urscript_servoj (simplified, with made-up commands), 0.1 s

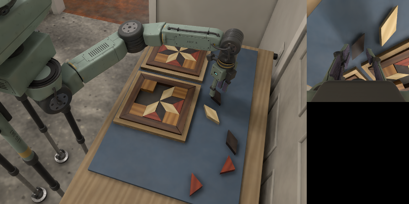R joints -64 98 84 67 -95 -99 31, 771 311 64, 0 0 -100, -58 -82 0, 47. Torso joints 610. Base. Camera 735 -426 878, -19 58 -79, 95 31 0
servoj([-1.1114, 1.7128, 1.4655, 1.1727, -1.6646, -1.7258, 0.5417])
rq_move(156)
set_torso([0.610])
set_base([0.000, 0.000, 0.0000])

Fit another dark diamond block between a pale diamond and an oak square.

servoj([-1.1156, 1.7003, 1.4694, 1.1800, -1.6552, -1.7165, 0.5401])
